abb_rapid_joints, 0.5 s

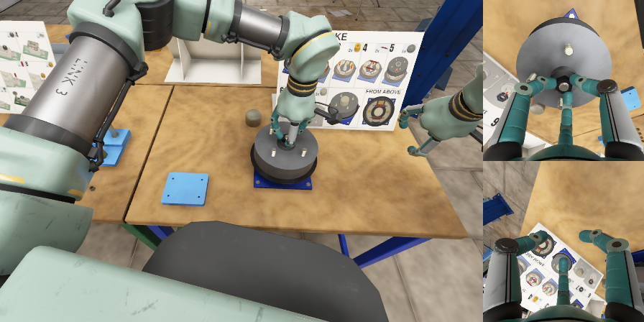R joints 86 57 -80 111 -145 104 93, 552 -327 165, 41 -9 -91, -26 94 -21, 56, tips 0 -36 146, 31 18 146, -31 18 147. L joints 106 6 -113 85 -95 83 -127, 507 -21 134, 0 0 -100, -100 -8 0, 23, tips 0 20 146, 12 -14 146, -21 -3 146. Torso joints 399. Base. Head 13 54. Camera 98 13 564, 57 13 -81, 22 -97 0
T_ROB_R: MoveAbsJ [85.8,57.4,-80.4,111.2,-145.3,103.6,92.8], vmax, fine, tool0;
T_ROB_R: g_MoveTo 56.1;
T_ROB_R: Set_thumb [0.0,-35.9,146.2];
T_ROB_R: Set_index [31.4,18.1,146.4];
T_ROB_R: Set_middle [-31.2,18.1,146.6];
T_ROB_L: MoveAbsJ [106.4,6.0,-113.5,85.2,-95.1,83.4,-126.9], vmax, fine, tool0;
T_ROB_L: g_MoveTo 23.4;
T_ROB_L: Set_thumb [0.0,19.8,146.3];
T_ROB_L: Set_index [12.0,-14.1,145.9];
T_ROB_L: Set_middle [-20.6,-3.1,146.1];
Set_torso [398.5];
Set_base [0.0,0.0,0.0];
Set_head [12.9,53.8];

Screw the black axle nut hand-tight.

T_ROB_R: MoveAbsJ [85.7,57.5,-80.4,111.2,-145.3,103.5,92.8], vmax, fine, tool0;
T_ROB_R: g_MoveTo 55.9;
T_ROB_R: Set_thumb [0.0,-36.0,146.2];
T_ROB_R: Set_index [31.3,17.5,146.4];
T_ROB_R: Set_middle [-31.0,18.3,146.5];
T_ROB_L: MoveAbsJ [109.7,6.2,-112.4,84.9,-93.4,86.4,-129.4], vmax, fine, tool0;
T_ROB_L: g_MoveTo 41.2;
T_ROB_L: Set_thumb [0.0,28.8,145.6];
T_ROB_L: Set_index [23.5,-15.7,145.9];
T_ROB_L: Set_middle [-26.3,-12.8,146.0];
